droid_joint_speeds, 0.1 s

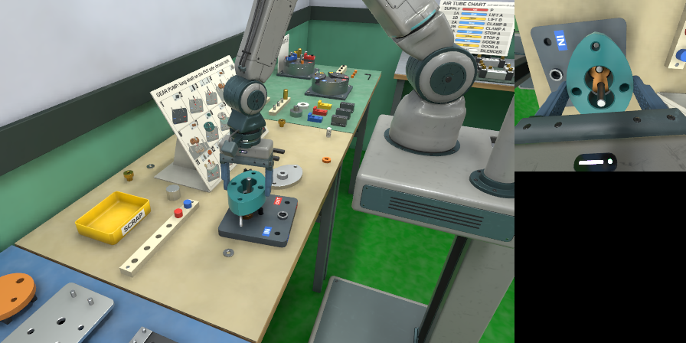R joints -16 38 19 123 -31 23 -39, 410 220 90, 0 0 -100, 99 15 0, 89. Torso joints 614. Base. Camera 113 831 550, 35 -78 -52, -91 -40 0

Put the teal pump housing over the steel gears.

[-0.04, 0.05, -0.05, 0.00, -0.03, -0.06, 0.03, 0.27, 0.000, 0.000, 0.000, 0.00]
